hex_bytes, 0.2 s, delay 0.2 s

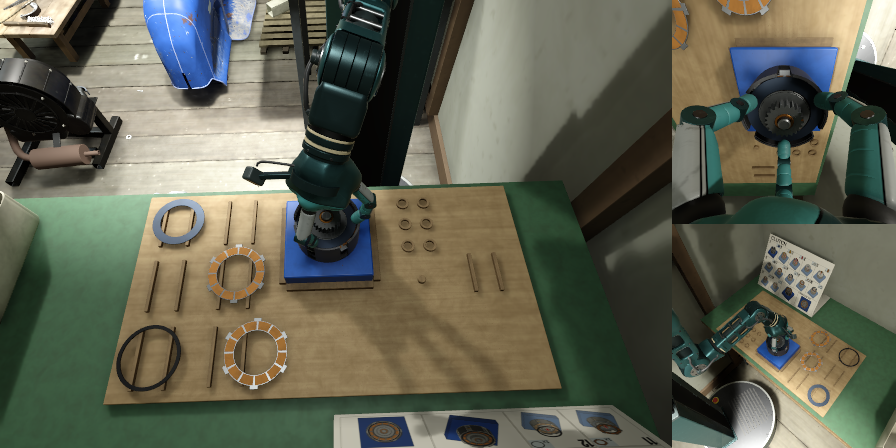R -22 514 280, -1 100 1, 47 0 88, 76, tips 0 -44 152, 42 24 153, -41 24 152. Base. Camera 1450, -1 89 46, 100 1 0

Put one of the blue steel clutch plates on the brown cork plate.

7FF80181C800800800955800800800800800800800800800800800800
